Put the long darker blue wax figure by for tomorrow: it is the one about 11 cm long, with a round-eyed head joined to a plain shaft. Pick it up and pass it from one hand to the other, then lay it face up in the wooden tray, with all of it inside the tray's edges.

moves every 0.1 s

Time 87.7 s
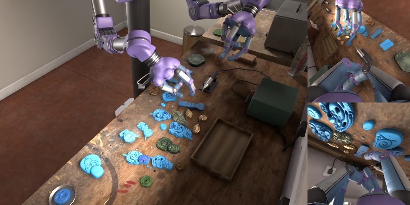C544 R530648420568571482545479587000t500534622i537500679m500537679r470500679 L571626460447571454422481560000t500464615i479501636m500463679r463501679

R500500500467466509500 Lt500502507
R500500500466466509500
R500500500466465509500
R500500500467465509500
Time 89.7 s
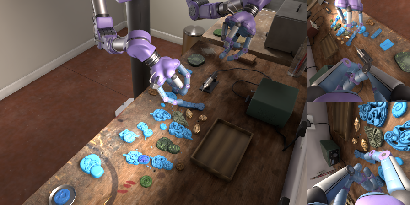C544 R530648420568571481470550581000t500535621i537500679m500537679r503500660 L571627460447571454422481560000t500463616i479501636m500463679r463501679

Rr510500490
Rr510500490 Lt500503506
Rr509500489
R500502500r509500489
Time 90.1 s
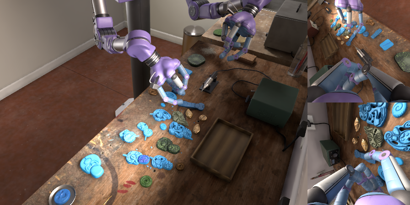C544 R530648420568571481470550581000t500535621i537500679m500537679r515500648 L571627460447571454422481560000t500463614i479501636m500463679r463501679

R500506500r508500489
R500509501r508500489 Lt500502508
R500510501t500499501r508500488
R500510500t500499501r507500489
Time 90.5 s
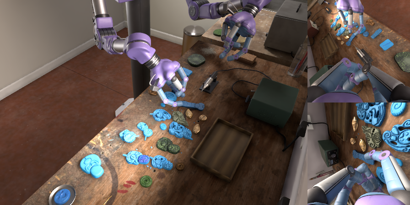C544 R530652420568571482470550581000t500535619i537500679m500537679r519500643 L571626460447571454422481560000t500463616i479501636m500463679r463501679

R500510500
R500508500t500499503r506500490
R500506500t500499504r506500490 Lt500503506
R500505500500499500500r506500490 Lt500503506
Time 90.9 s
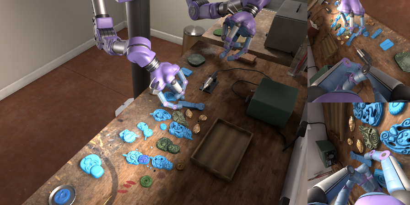C544 R530655420568571481470550581000t500536618i537500679m500537679r520500640 L571626460447571454422481560000t500463615i479501636m500463679r463501679

hold
R500502500r505500490
Rm502502500 Lt500502508
Rt500498504m504503500
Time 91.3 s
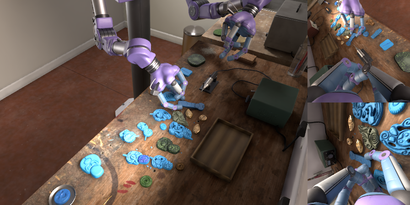C544 R531656420568571482470550581000t500536616i537500679m499536679r519501640 L571626460447571454422481560000t500463615i479501636m500463679r463501679

Rt500498504m505504500r506499490
Rm506505500 Lt500503506
Rt500498505m505505501r506499490
Lt500503506
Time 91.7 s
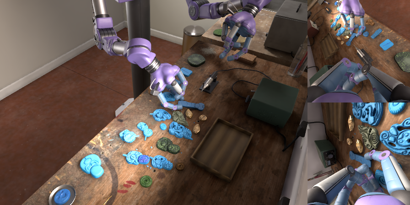C544 R531656420568571482470550581000t500536616i537500679m503539678r520500639 L571626460447571454422481560000t500463615i479501636m500463679r463501679

Rt500499505m500502502 Lt500503506
Rt500499505i494500501m498502501
Rm497501501r505500490
Ri494500501m498494501 Lt500502508
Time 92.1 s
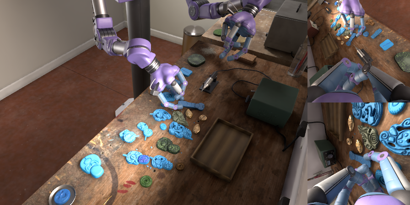C544 R530656420568571482470550581000t500536616i533500680m501540679r520501639 L571627460447571454422481560000t500464614i479501636m500463679r463501679

Rt500498504i492500499
Ri491500498
Ri490500498m499497500
Ri490500497
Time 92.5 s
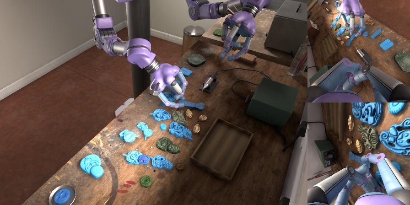C544 R530656420568571482470550581000t500536616i524500678m500534680r520501638 L571627460447571454422481560000t500463615i479501636m500463679r463501679

Rt500498506i490500497m500498500 Lt500503506
Ri490501496m500497500r505499490 Lt500503506
Ri490500496
Ri490500496
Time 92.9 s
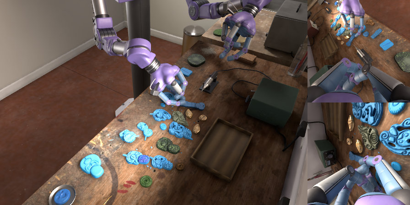C544 R530656420568571482470550581000t500536616i512500674m500532681r520500638 L571627460447571454422481560000t500463614i479501636m500463679r463501679

Ri490500496r505500490 Lt500502508
Rt500498505i491500495
Rt500498505i490500495
R501498500i490500494 Lt500503506
R503494500500501502500t500498506i490500495
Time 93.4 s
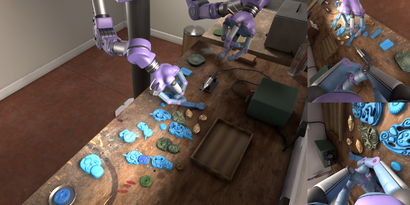C544 R531656420568571482470550581000t500536615i506500672m500531680r519501637 L571627460447571454422481560000t500463615i479501636m500463679r463501679

R504490499501501504500i490500494r506499489 Lt500503506
R505489499501501505500t500498506i490500494 Lt500503506
R503491499501500505500t500498506
Ri490500494 Lt500503507
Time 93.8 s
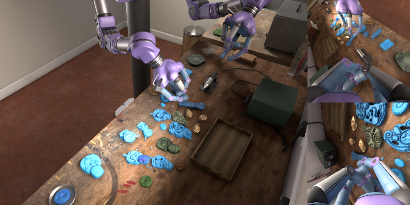C544 R532652420564575482468547582000t500536616i505500672m500531680r519501637 L571627460447571454422481560000t500463614i479501636m500463679r463501679

Ri490500494
Rt500498506
Rt500498506 Lt500502507
Ri507500505m500504499
Ri506500501r506499489
